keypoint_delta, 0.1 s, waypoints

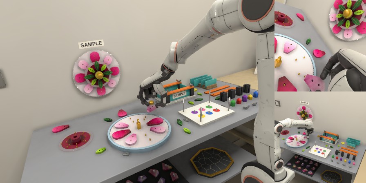R 39 366 754, 1 100 1, -84 1 54, 18, tips 24 39 155, 24 94 157, 9 64 89, -14 61 79, -31 60 72. Base. Camera 426, -4 34 94, 99 11 0

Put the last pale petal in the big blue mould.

R471513487484500510506499486t501516495i502485494m500500500r500500500l501499501 B500500500
